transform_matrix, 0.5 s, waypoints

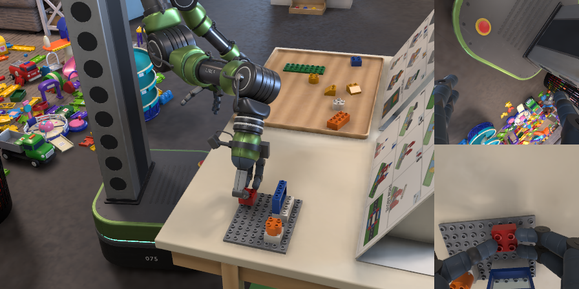R 416 -686 789, -1 -2 -100, 22 98 -2, 21, tips 0 -19 129, 12 19 131, -12 19 131. L 142 210 487, -50 -10 -86, -74 -47 48, 126, tips 0 75 145, 12 -74 147, -12 -74 147. Base. Camera 505 -1519 1478, -14 82 -56, 99 13 -6
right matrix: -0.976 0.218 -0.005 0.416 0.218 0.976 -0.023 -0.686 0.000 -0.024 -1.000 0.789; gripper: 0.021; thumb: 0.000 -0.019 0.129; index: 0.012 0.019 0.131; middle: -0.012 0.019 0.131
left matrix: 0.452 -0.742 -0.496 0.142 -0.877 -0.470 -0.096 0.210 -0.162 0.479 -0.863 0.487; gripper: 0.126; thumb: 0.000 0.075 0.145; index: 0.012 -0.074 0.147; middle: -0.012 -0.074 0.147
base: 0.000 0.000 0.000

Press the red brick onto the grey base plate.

right matrix: -0.978 0.206 -0.010 0.415 0.206 0.978 -0.023 -0.687 0.005 -0.025 -1.000 0.785; gripper: 0.006; thumb: 0.000 -0.009 0.124; index: 0.012 0.011 0.128; middle: -0.012 0.011 0.127
left matrix: 0.452 -0.741 -0.496 0.142 -0.878 -0.469 -0.097 0.210 -0.161 0.480 -0.863 0.487
